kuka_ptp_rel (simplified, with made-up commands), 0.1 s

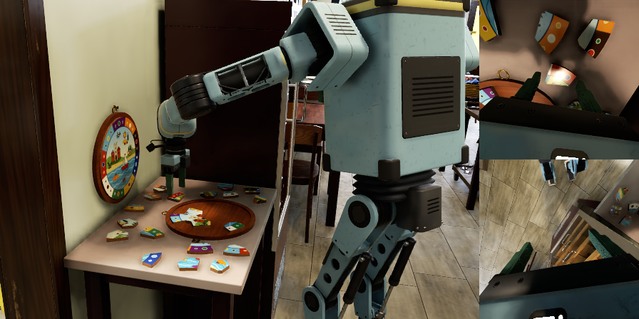R joints 156 9 -137 132 -51 38 -101, 286 -89 330, 0 0 -100, 0 100 0, 110. L joints 56 62 -72 82 73 -65 -123, 416 463 41, -1 0 -100, 60 -80 0, 69. Torso joints 504. Base. Camera -837 1025 569, 80 -52 -30, -53 -85 4

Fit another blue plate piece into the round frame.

L: PTP_REL {A1 0.12, A2 -0.51, A3 -0.08, A4 -0.72, A5 -0.06, A6 0.14, A7 -2.20}
